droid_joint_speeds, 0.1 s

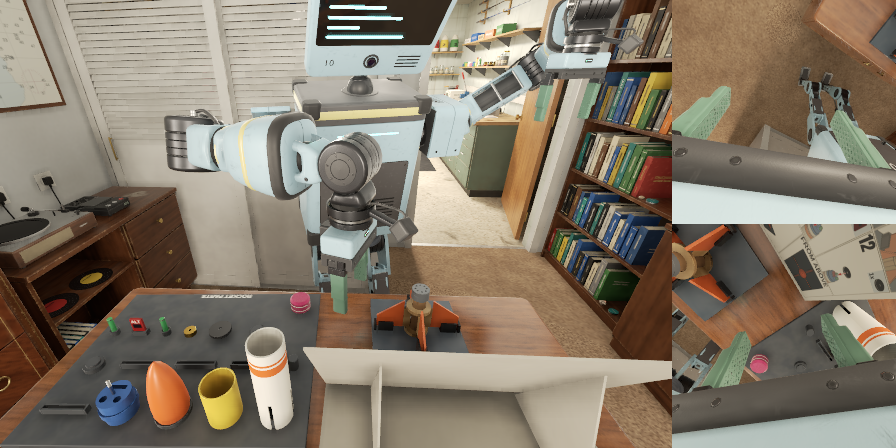R joints 115 30 -99 83 -78 89 0, 527 -165 203, 0 0 -100, 79 -61 0, 78. L joints 3 118 42 106 -53 109 -145, 317 392 420, 0 0 -100, 0 -100 0, 110. Torso joints 500. Base. Camera 910 -275 521, -87 20 -45, 23 97 -2

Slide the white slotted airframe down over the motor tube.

[-0.01, 0.27, 0.05, -0.39, -0.07, 0.19, -1.23, 0.29, 0.00, -0.01, 0.00, 0.00, -0.01, 0.00, -0.01, 0.00, 0.001, 0.000, 0.000, 0.00]
